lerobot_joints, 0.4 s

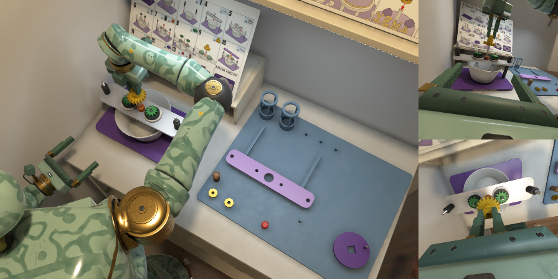R joints 94 48 -86 94 -128 115 54, 505 -269 1062, 0 0 -100, -73 -69 0, 17. L joints -3 3 -26 111 88 -42 117, 391 -64 979, 48 -88 4, -88 -48 -1, 110. Torso joints 374. Base. Camera -190 -333 2025, 43 -9 -90, -29 -96 -4
{"right_j1.pos": 94.4, "right_j2.pos": 48.0, "right_j3.pos": -85.7, "right_j4.pos": 93.7, "right_j5.pos": -128.4, "right_j6.pos": 114.8, "right_j7.pos": 54.3, "right_grip.pos": 16, "left_j1.pos": -3.4, "left_j2.pos": 3.1, "left_j3.pos": -26.1, "left_j4.pos": 110.6, "left_j5.pos": 88.0, "left_j6.pos": -42.0, "left_j7.pos": 116.6, "left_grip.pos": 100, "t1.pos": 374.5, "forward.pos": 0.0, "left.pos": 0.0, "turn_left.pos": 0.0}

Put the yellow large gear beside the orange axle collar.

{"right_j1.pos": 91.3, "right_j2.pos": 48.0, "right_j3.pos": -85.5, "right_j4.pos": 93.8, "right_j5.pos": -129.1, "right_j6.pos": 111.9, "right_j7.pos": 55.9, "right_grip.pos": 0, "left_j1.pos": -3.4, "left_j2.pos": 3.1, "left_j3.pos": -26.1, "left_j4.pos": 110.6, "left_j5.pos": 88.0, "left_j6.pos": -42.0, "left_j7.pos": 116.6, "left_grip.pos": 100, "t1.pos": 374.5, "forward.pos": 0.1, "left.pos": 0.1, "turn_left.pos": 0.0}
